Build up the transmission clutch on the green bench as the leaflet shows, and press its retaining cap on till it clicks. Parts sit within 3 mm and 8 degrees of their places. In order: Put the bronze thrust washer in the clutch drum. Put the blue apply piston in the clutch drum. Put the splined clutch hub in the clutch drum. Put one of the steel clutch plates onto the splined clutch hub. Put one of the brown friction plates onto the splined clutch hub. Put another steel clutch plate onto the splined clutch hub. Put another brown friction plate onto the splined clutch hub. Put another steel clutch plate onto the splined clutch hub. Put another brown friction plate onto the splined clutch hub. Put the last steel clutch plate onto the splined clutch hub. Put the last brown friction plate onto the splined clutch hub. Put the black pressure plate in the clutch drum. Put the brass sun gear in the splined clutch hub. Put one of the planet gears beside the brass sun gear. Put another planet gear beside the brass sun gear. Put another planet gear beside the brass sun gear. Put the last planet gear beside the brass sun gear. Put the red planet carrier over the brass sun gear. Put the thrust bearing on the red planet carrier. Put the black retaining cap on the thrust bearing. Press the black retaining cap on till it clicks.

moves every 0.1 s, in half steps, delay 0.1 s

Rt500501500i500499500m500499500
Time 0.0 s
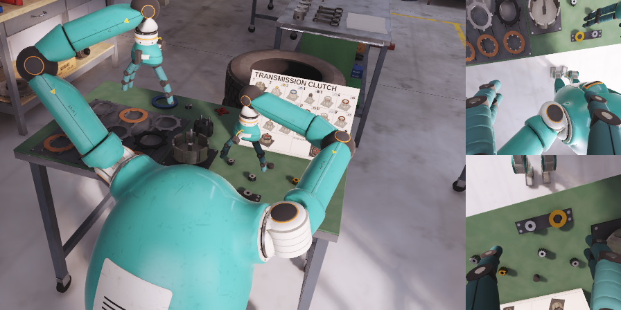C534 R525704538500600499411500546126t500425646i512574647m488574647e586656496 L451639523499600500589501455126t500575645i512426647m488426647e390611494

R496504498500506500500t500509500i500491500m500491500
R492508498500516500500t500512500i500488500m500488500
R483514499500534500500t500511500i500489500m500489500
R475520497500556500500t500508499i500490499m500490499
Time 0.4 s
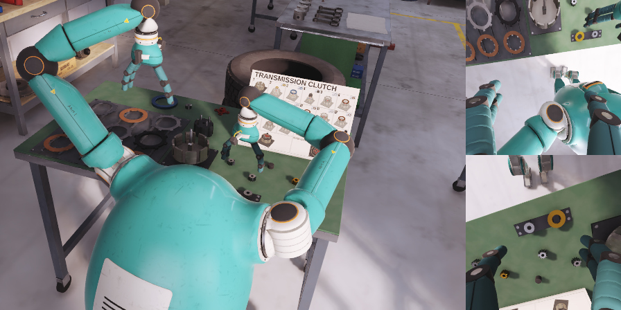C534 R523705538500600499418500557109t500436646i512562647m488562647e585656496 L451639523499600500589501455126t500575645i512426647m488426647e390611493

R471526496500574500500t500507500i500489500m500489500
R469526495500584500500t500506500i500489500m500489500
R469528495500588500500t500506500i500488500m500488500e486502507
R469528495502588501500t500507500i500489500m500489500e483500508
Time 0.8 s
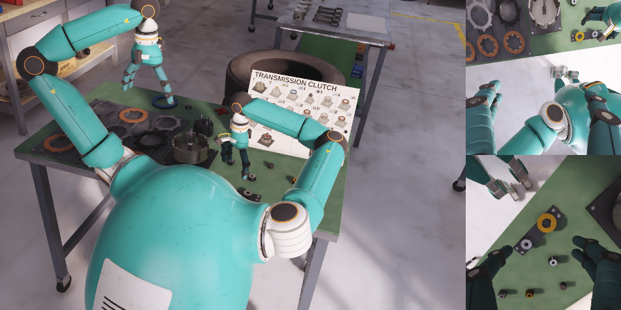C534 R517711537500600499463501593089t500444646i512550647m488550647e581658499 L451639523499600500589501455126t500575645i512426647m488426647e390611493

R475530497502582501500t500507500i500489500m500489500e486504507
R479532497500570500500t500508500i500490500m500490500
R487532499500548500500t500509500i500495500m500495500
R494528499500522500500t500509500i500495500m500495500
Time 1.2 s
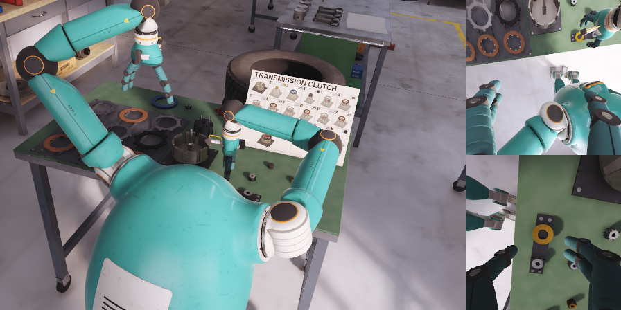C534 R512717536501600500510500600071t500451646i512539647m488539647e578659500 L451639523499600500589501455126t500575645i512426647m488426647e390611493

R498518499t500509500
R500508500t500498500i500499500m500499500
Rt500507499i500492499m500492499
Rt500504500i500499500m500499500
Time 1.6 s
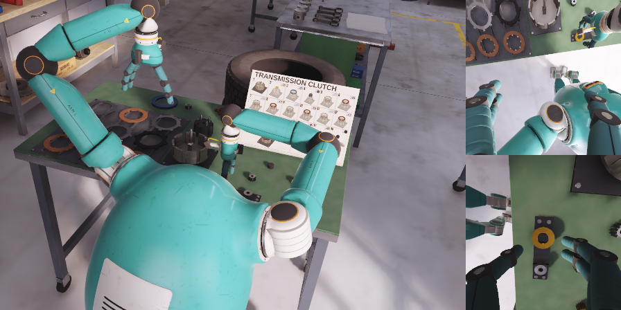C534 R512720536501600500515500599061t500458646i512536647m488536647e578661500 L451639523499600500589501455126t500575645i512426647m488426647e390611493

Rt500512499i500493499m500493499
R501510498t500502500i500503500m500503500
R501526498
R501540498
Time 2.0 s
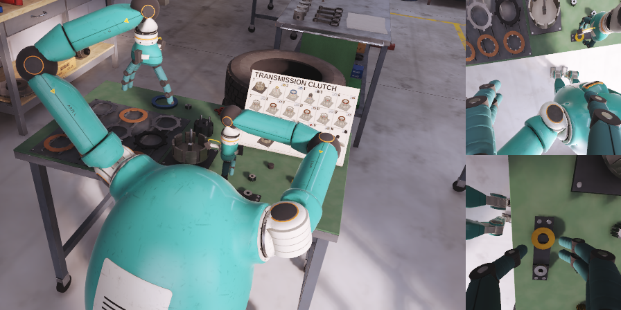C534 R512723536500600500515500599052t500465645i512534646m488534646e578662500 L451639523499600500589501455126t500575645i512426647m488426647e390611493

R499548497t500498500
R499544497
R501530498
R500516500
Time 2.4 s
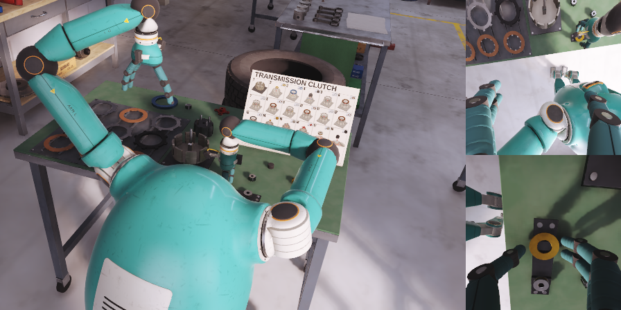C534 R512731536501600500515500599055t500463645i512536646m488536646e578667501 L451639523499600500589501455126t500575645i512426647m488426647e390611493

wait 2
Rt500501500i500499500m500499500
Rt500505500i500495500m500495500
hold
Rt500505500m500495500
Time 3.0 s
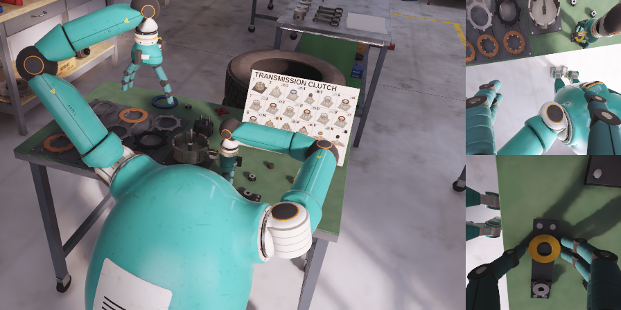C534 R512732536500600500515500599052t500465645i512534646m488534646e578668501 L451639523499600500589501455126t500575645i512426647m488426647e390611493

Rt500505500i500495500m500495500
Rt500505500i500495500m500495500
Rt500505500i500495500m500495500
Rt500501500i500499500m500499500
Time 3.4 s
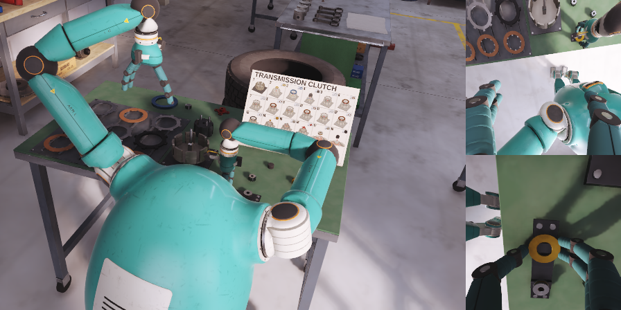C534 R512732536500600500515500599043t500469646i512529647m488529647e578668501 L451639523499600500589501455126t500575645i512426647m488426647e390611493

Rt500506498i500497499m500497499
Rt500511497i500493498m500493498
Rt500514496i500490498m500490498
R500490500
R500474500t500513497i500489498m500490498
R500446500502504501500
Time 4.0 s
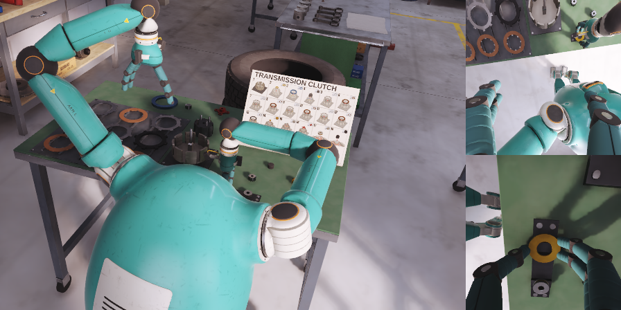C534 R512730536500600500515500599040t500471645i512529646m488528646e578667501 L451639523499600500589501455126t500575645i512426647m488426647e390611493

R498418499500510500500e502452496
R498400499500514500500e495438496
R496392500500516500500e492436494
R494396499500518500500e487442494
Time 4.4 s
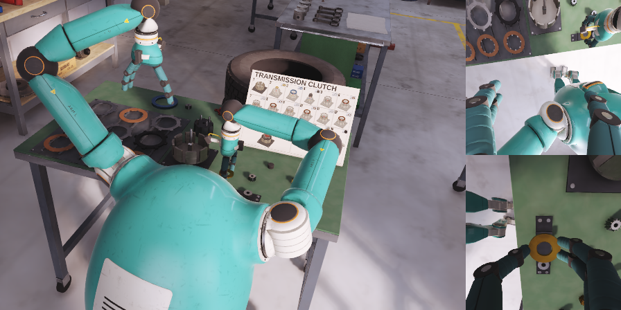C534 R512710536500600501524499597040t500471645i512529646m488528646e578655500 L451639523499600500589501455126t500575645i512426647m488426647e390611493

R494406499497516501500e485446493
R496424500499512502500e487458494
R498450499500508500500e494474495
R498474499
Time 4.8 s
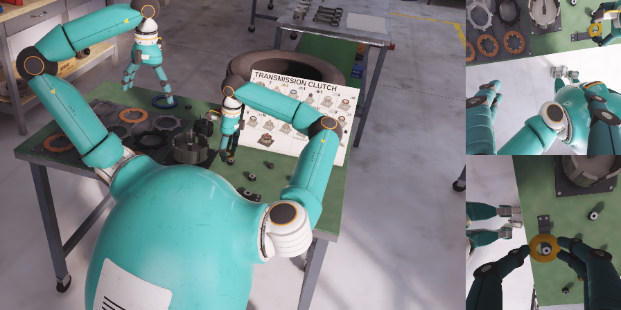C534 R511693536500600500533500594040t500471645i512529646m488528646e575646498 L451639523499600500589501455126t500575645i512426647m488426647e390611493

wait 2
R500500500
hold
B500501499
B500504498
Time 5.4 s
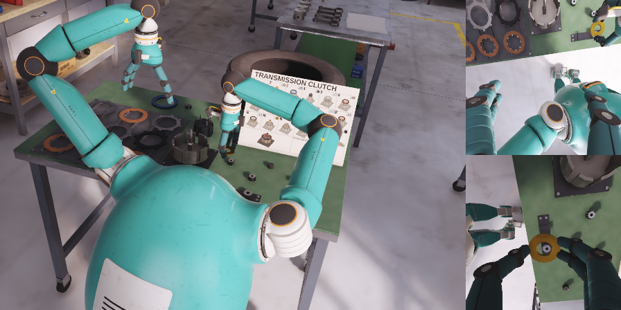C534 R511692536500600500533500594040t500471645i512529646m488528646e575645498 L451639523499600500589501455126t500575645i512426647m488426647e390612494

B501507496
B501511494
B502515492
B502519490
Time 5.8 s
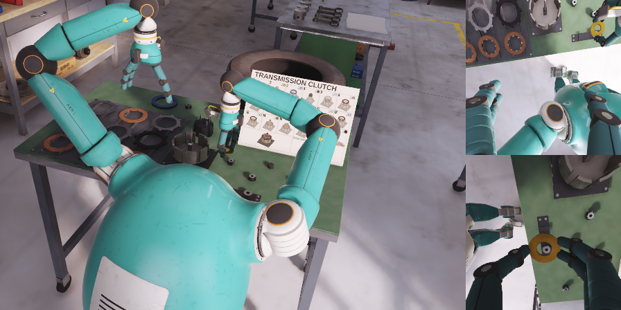C534 R509692537500600500535500594040t500471645i512529646m488528646e572645499 L449639525499600500588501453126t500575645i512426647m488426647e388612498

B502522488
B502525486
B503528484
B504530483
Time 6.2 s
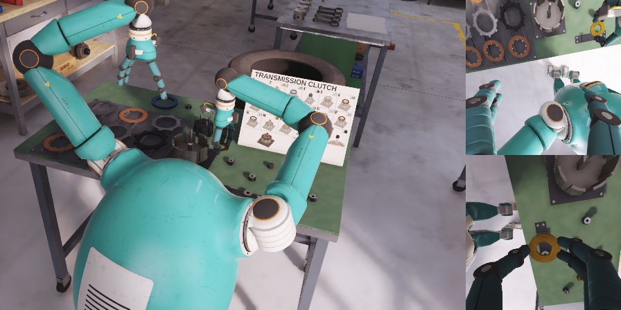C534 R504692542500600500538500592040t500471645i512529646m488528646e566645501 L444639532499600500587501450126t500575645i512426647m488426647e382612507

B504532482
B504534481
B504537480
B504538479
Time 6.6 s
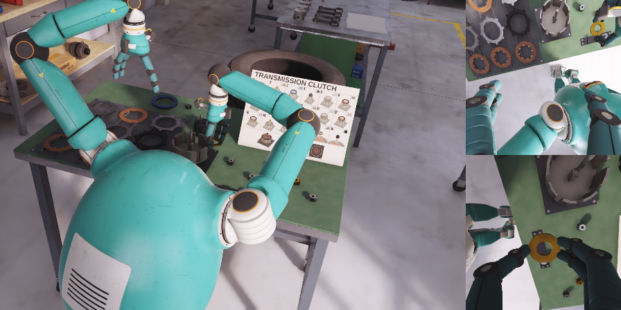C534 R499692549500600500543500590040t500471645i512529646m488528646e557645505 L438639542499600500584501445126t500575645i512426647m488426647e374612522

B504538479
B504539478
B504539478
B504539478
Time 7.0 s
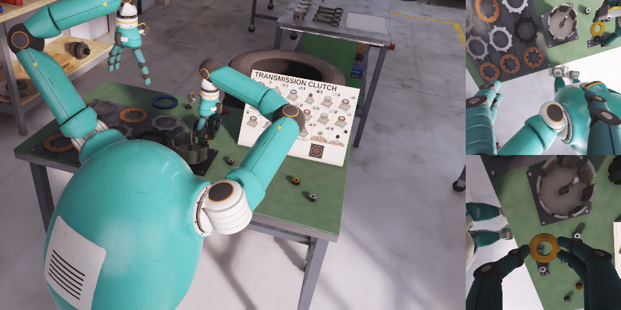C534 R492692557500600500549500587040t500471645i512529646m488528646e548645510 L431639554499600500580501440126t500575645i512426647m488426647e365612538

B504538479
B504537479
B504536480
B504535481
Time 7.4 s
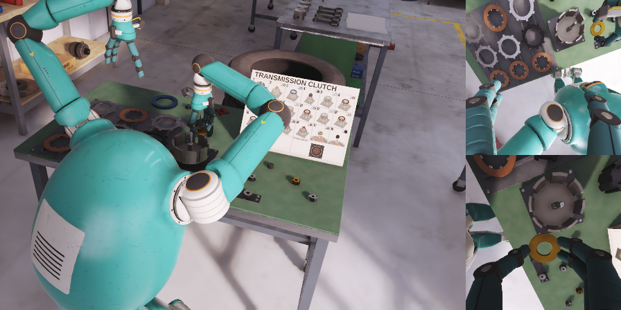C534 R486692565500600500554500584040t500471645i512529646m488528646e539645515 L425639567499600500576501435126t500575645i512426647m488426647e359612554

B504533482
B504530483
B503527484
B502525486
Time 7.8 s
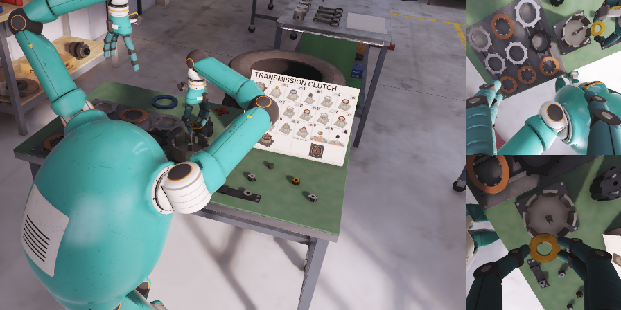C534 R481692573500600500559500581040t500471645i512529646m488528646e532645519 L420639578499600500572501431126t500575645i512426647m488426647e354612568

B502522488
B502519490
B502515492
B501511493
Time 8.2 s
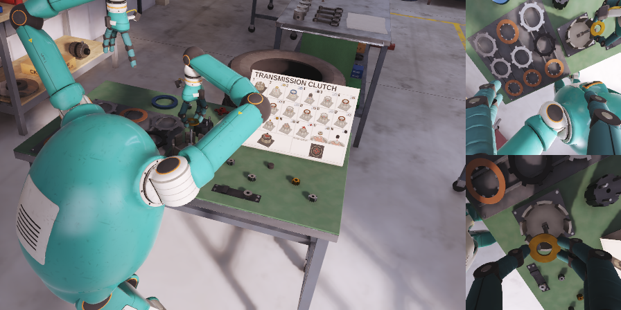C534 R478692578500600500562500579040t500471645i512529646m488528646e527645522 L418639585499600500570501429126t500575645i512426647m488426647e351612577

B501507495
B500504498
hold
hold
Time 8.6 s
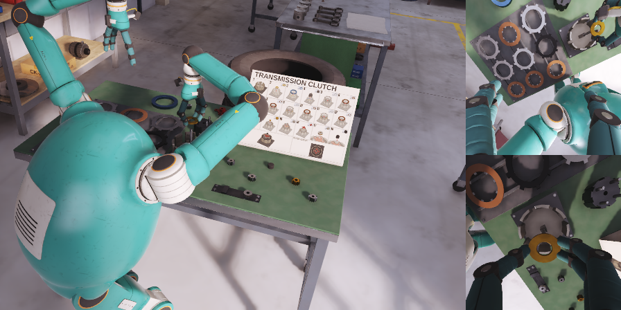C534 R478692580500600500562500578040t500471645i512529646m488528646e526645523 L417639587499600500569501428126t500575645i512426647m488426647e350612579

hold
hold
hold
hold
hold
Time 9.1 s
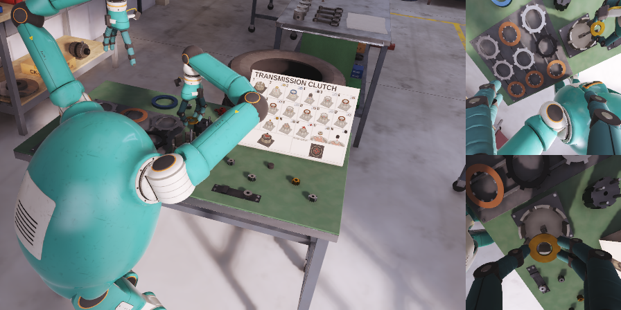C534 R478692580500600500562500578040t500471645i512529646m488528646e526645523 L417639587499600500569501428126t500575645i512426647m488426647e350612579

R500502500
R499512502
R499524502
R499526502
R499524502
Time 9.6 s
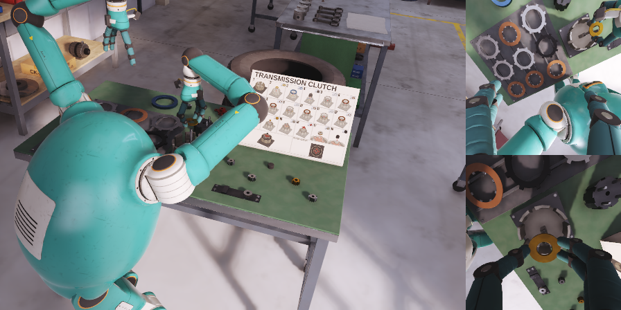C534 R477696580500600500562500578040t500471645i512529646m488528646e527647524 L417639587499600500569501428126t500575645i512426647m488426647e350612579

R500514500
hold
hold
hold
R500512500
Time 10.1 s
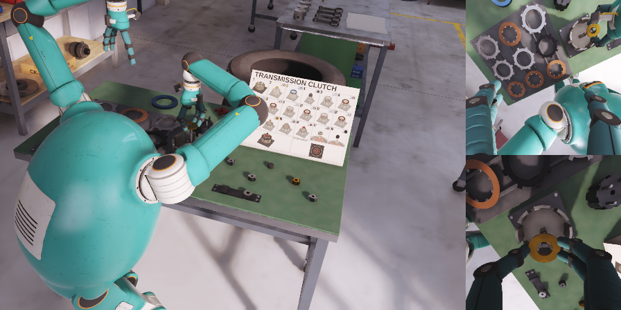C534 R477698580500600500562500578040t500471645i512529646m488528646e527648524 L417639587499600500569501428126t500575645i512426647m488426647e350612579

R500528500
R500548500
R500562500502500501500
R501570498
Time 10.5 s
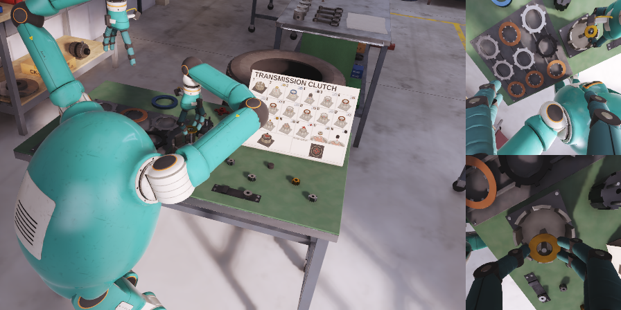C534 R477705580500600500562500578040t500471645i512529646m488528646e528654524 L417639587499600500569501428126t500575645i512426647m488426647e350612579

R501568498
R501556498501500503500
R501544498e505520498
R500532500
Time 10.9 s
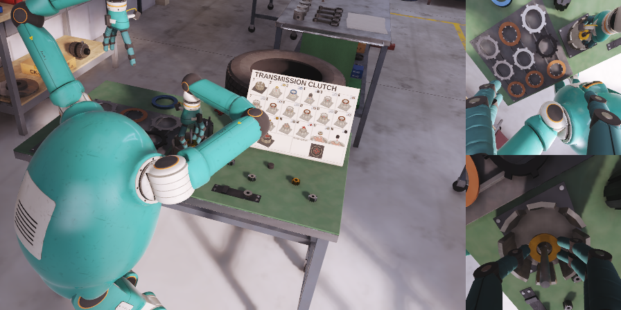C534 R477719579499600501562500578040t500471645i512529646m488528646e530661524 L417639587499600500569501428126t500575645i512426647m488426647e350612579

R500524500
R500518500
R500514500
hold
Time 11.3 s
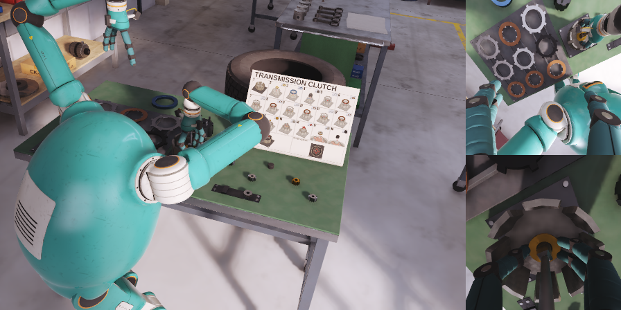C534 R477724579498600501562500578040t500471645i512529646m488528646e530663524 L417639587499600500569501428126t500575645i512426647m488426647e350611579

R500504500
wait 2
Rt500509498i500492498m500493499
Rt500503499i500497499m500497499
Rt500499500i500501500m500501500
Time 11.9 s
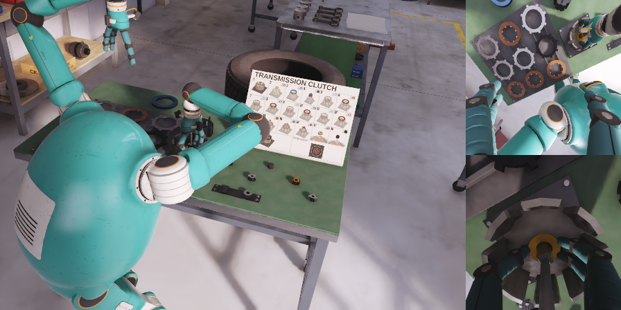C534 R477724579499600501562500578040t500471645i512529646m488528646e530663524 L417639587499600500569501428126t500575645i512426647m488426647e350611579

Rt500498500i500502500m500502500
Rt500497500i500504500m500504500
Rt500496500i500505500m500505500
Ri500504500
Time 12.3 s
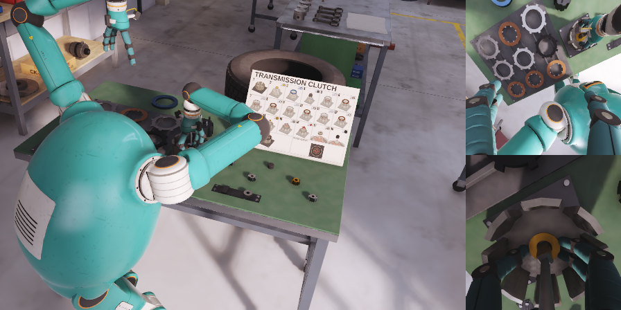C534 R477724579499600501562500578047t500468645i512532646m488531646e530663524 L417639587499600500569501428126t500575645i512426647m488426647e350611579

Rt500497500i500502500m500504500
Rt500497500m500503500
Rm500503500
hold
Rm500502501
hold
R498498499
R498486499
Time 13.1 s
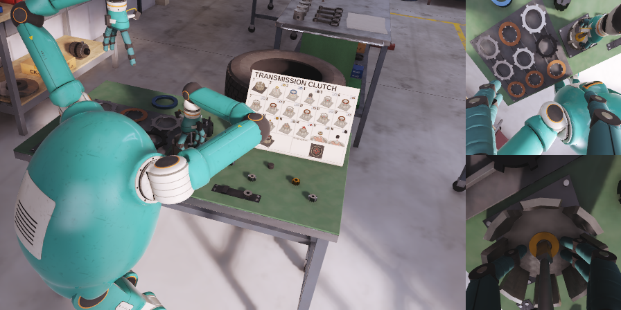C534 R477724579498600501562500578052t500465645i512534646m488534646e530663524 L417639587499600500569501428126t500575645i512426647m488426647e350611579

R500468500m500500501
R500440500m500499500
R500416500t500501500
R501404498
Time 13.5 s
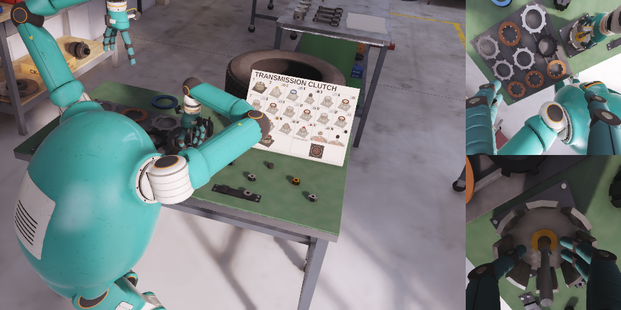C534 R477715579499600501562500578053t500464645i512534646m488535647e530657524 L417639587499600500569501428126t500575645i512426647m488426647e350611579

R502406496
R512420483e505450480
R526436468
R544462447
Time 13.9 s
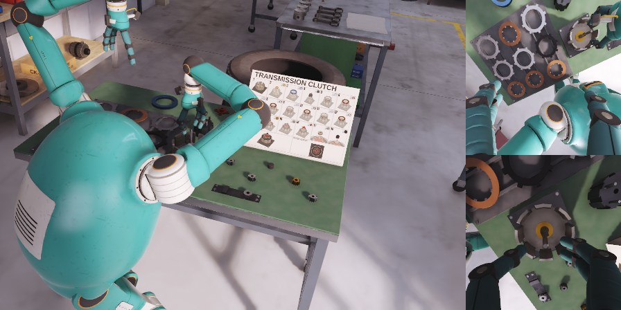C534 R479697577499600501562500578052t500465645i512534646m488535647e531647519 L417639587499600500569501428126t500575645i512426647m488426647e350611579

R554484435
R561498424498500499500
R564498422
R565498420499500497500
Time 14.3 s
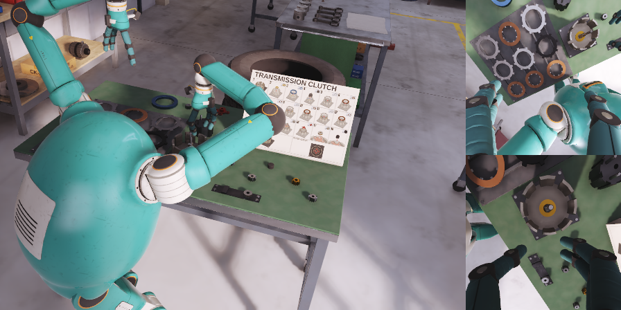C534 R489693565499600501562500578052t500465645i512534646m488535647e540647509 L417639587499600500569501428126t500575645i512426647m488426647e350612579

R565498420
R565500420
R565500420496500498500e531500402
R560498426
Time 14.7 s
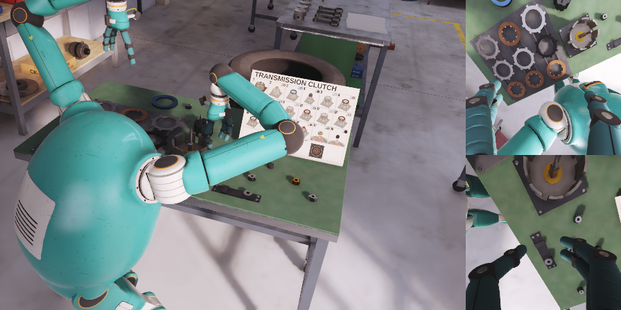C534 R505693546500600501562499578052t500465645i512534646m488535647e551648484 L417639587499600500569501428126t500575645i512426647m488426647e350612579

R551498436
R537498453
R524500471
R510500487
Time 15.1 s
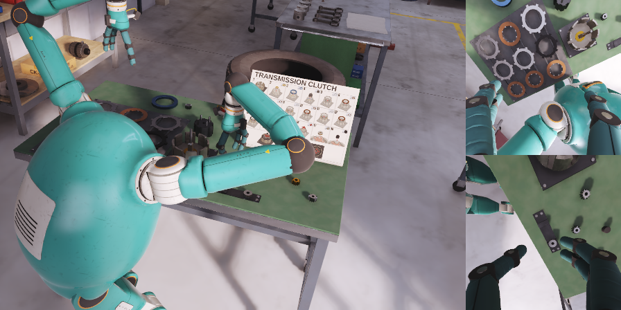C534 R515692533500600501562500578052t500465645i512534646m488535647e554649470 L417639587499600500569501428126t500575645i512426647m488426647e350612579

hold
hold
hold
hold
L499498506499500497500
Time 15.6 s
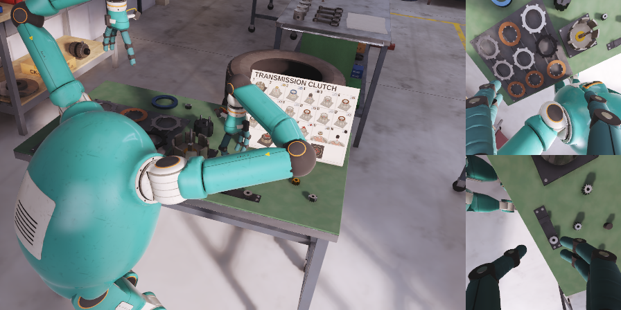C534 R516692532500600500562500578052t500465645i512534646m488535647e554649469 L417639587499600500569501428126t500575645i512426647m488426647e350612579

L500498520499498493500
L498496534496496489500e489514515
L496496547496496485500e485520518
L495498559495494482500e482526525
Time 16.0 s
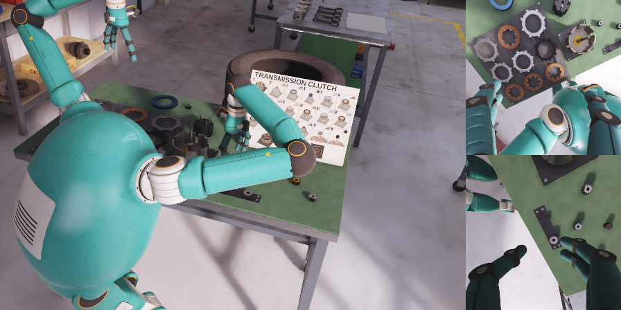C534 R516692532500600500562500578052t500465645i512534646m488535647e554649469 L417638594507600498570494429126t500575645i512426647m488426647e348615582

L495500573494492480500e483534532
L493506587493492477500e483540538
L492514600491492476500e485548543
L492524609491490476500e487550547
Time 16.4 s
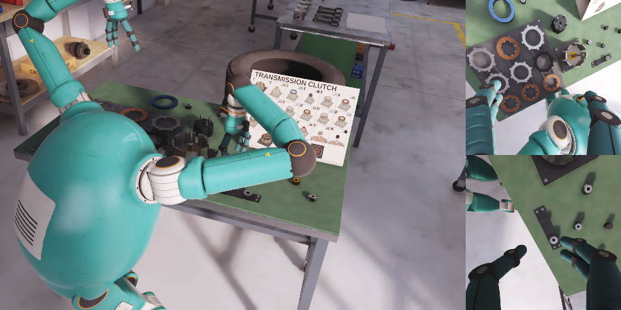C534 R516692532500600500562500578052t500465645i512534646m488535647e554649469 L416639611524597493572477434126t500575645i512426647m488426647e345623591

L493538616492488479500
L496550619493488481500
L502566622492490483500e508562559
L509582621492492488500e518562561
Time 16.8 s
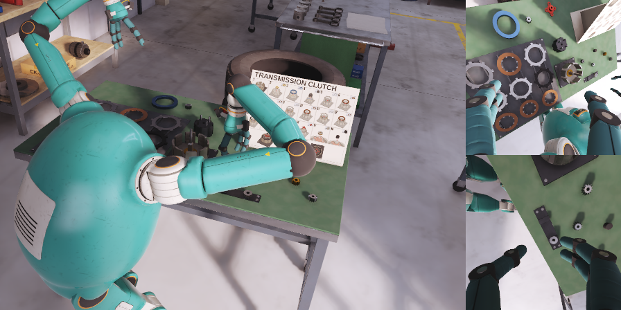C534 R516692532500600500562500578052t500465645i512534646m488535647e554649469 L416650636538592488572462442126t500575645i512426647m488426647e345636603

L517596616494492495500e528560559
L523608607496494500500
L530616597498498504500e546554554
L535618586500500509500e553548548
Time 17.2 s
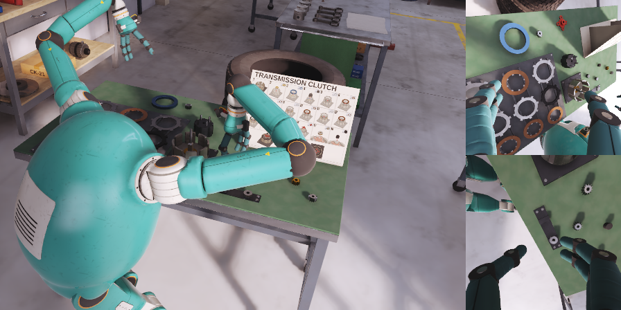C534 R516692532500600500562500578052t500465645i512534646m488535647e554649469 L420672659540590485573458447126t500575645i512426647m488426647e353649615

L540616576503502512500e562542548
L541612565503504517500e567536542
L541606554507508519500e567528535
L540594547511510520500e565524530
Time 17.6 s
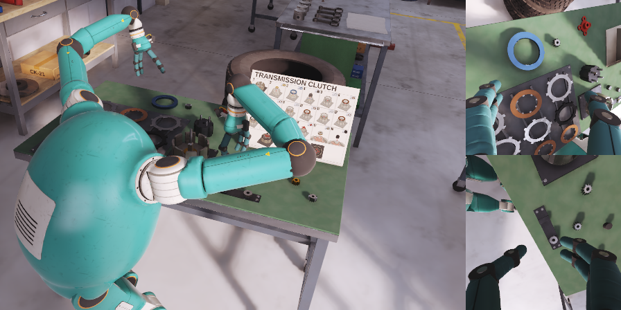C534 R516692532500600500562500578052t500465645i512534646m488535647e554649469 L429696674529594485575467443126t500575645i512426647m488426647e367657624

L535580538512510521500e562516524
L531568534512510523500e564510518
L526556530512512521500e556510512
L523540526513512519500e549500507
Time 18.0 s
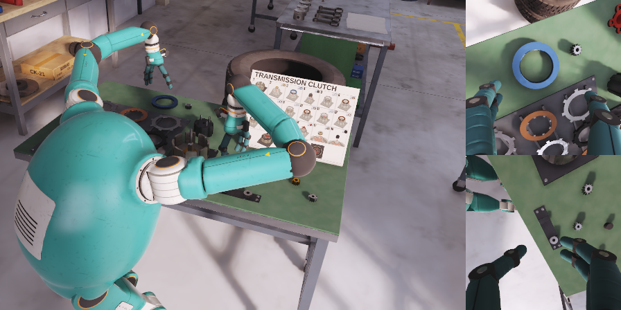C534 R516692532500600500562500578052t500465645i512534646m488535647e554649469 L435710681515598490574482436126t500575645i512426647m488426647e378660628

R500500500 L519530522514510517500
L516520518511508514500
L510516516508506510500
L508510510507506508500
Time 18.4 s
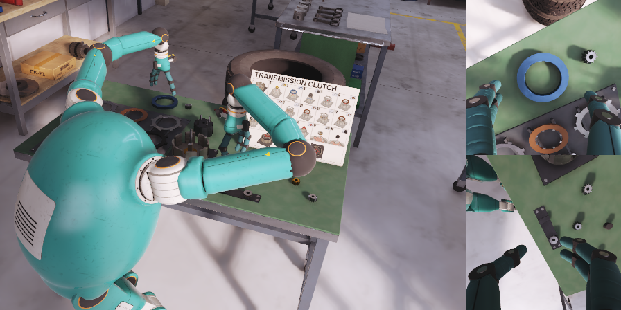C534 R516692532500600500562500578052t500465645i512534646m488535647e554649469 L438716686502600498570497429126t500575645i512426647m488426647e389661630

L504504506
hold
hold
L499510497
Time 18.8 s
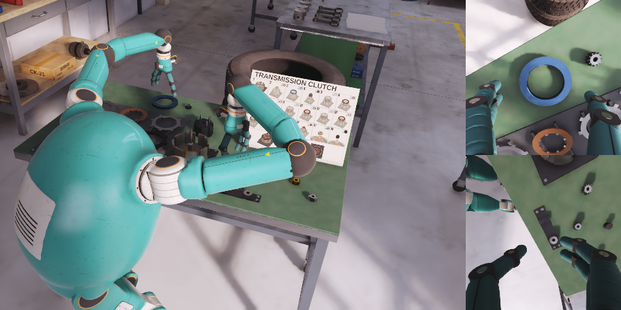C534 R516692532500600500562500578052t500465645i512534646m488535647e554649469 L439717687500600500569500428126t500575645i512426647m488426647e390661630

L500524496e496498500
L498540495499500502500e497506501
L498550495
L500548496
